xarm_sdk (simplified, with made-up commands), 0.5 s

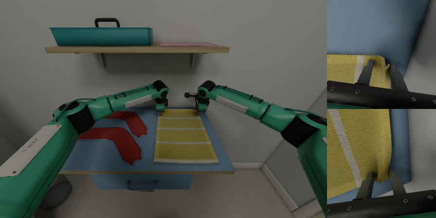R 773 -223 849, 38 0 -92, 92 0 38, 35. L 773 17 847, 37 0 -93, 93 0 37, 35. Base. Head 0 33. Camera 146 -1 1282, 83 0 -55, 0 -100 0
right.set_servo_cartesian([773.4, -223.3, 848.5, 157.4, -0.2, 89.8])
right.set_gripper_position(267)
left.set_servo_cartesian([773.3, 17.3, 847.4, 158.1, -0.2, 89.8])
left.set_gripper_position(273)
base.move(0.0, 0.0, 0.0)
head.move(0.0, 33.2)

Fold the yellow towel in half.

right.set_servo_cartesian([805.5, -223.1, 882.3, 157.4, -0.2, 89.8])
left.set_servo_cartesian([801.6, 14.3, 879.5, 158.3, -0.2, 89.3])
base.move(0.0, -0.1, 0.0)
